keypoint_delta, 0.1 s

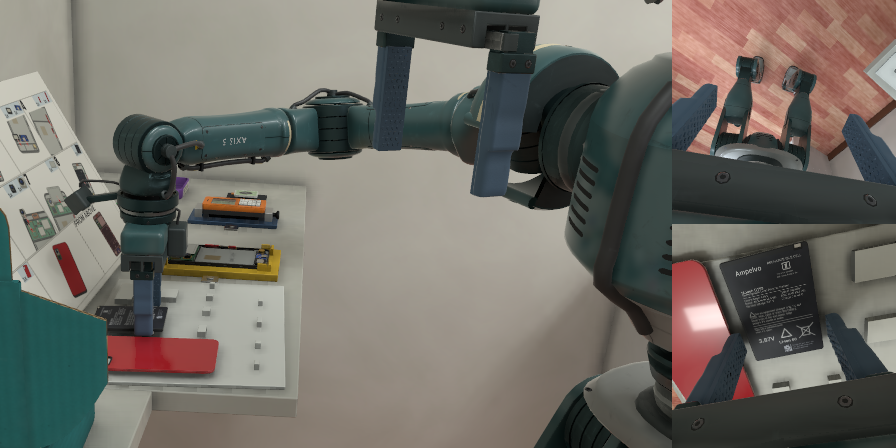R -201 395 805, 0 100 0, -12 0 99, 70. L 73 99 468, 0 100 0, -45 0 90, 110. Camera 421, 2 31 95, 100 -8 0

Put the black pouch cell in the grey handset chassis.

R500500500499500504501500496 L500500500
